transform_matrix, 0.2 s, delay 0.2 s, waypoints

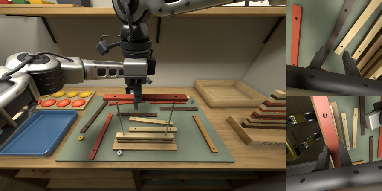R 362 16 319, 0 0 -100, 100 -1 0, 23. L 532 45 122, 0 0 -100, -98 -20 0, 43. Base. Head 0 38. Camera 127 0 502, 79 0 -61, 0 -100 0
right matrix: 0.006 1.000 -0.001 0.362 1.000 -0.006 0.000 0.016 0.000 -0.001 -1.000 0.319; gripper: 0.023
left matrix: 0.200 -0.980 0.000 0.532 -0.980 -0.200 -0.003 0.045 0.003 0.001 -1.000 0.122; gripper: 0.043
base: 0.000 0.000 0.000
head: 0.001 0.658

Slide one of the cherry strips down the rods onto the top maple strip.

right matrix: -0.001 1.000 0.000 0.362 1.000 0.001 0.000 0.016 0.000 0.000 -1.000 0.319; gripper: 0.000
left matrix: -0.009 -1.000 -0.001 0.542 -1.000 0.009 -0.004 0.061 0.004 0.001 -1.000 0.120
